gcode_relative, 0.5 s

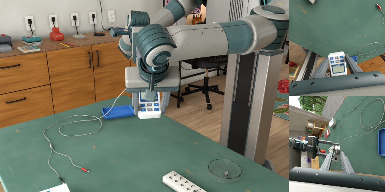R 692 134 165, 45 68 -57, -32 -47 -82, 32. L 727 217 107, -32 -48 -82, 83 -55 0, 64. Camera 1186 802 444, -56 -74 -37, -80 60 -1

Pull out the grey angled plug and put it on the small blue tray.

T1 G91 G1 X3.5 Y4.5 Z-4.1 A-0.1 B0.3 C0.1 S31.8
T2 G91 G1 X0.0 Y0.0 Z0.0 A0.0 B0.0 C0.0 S50.1
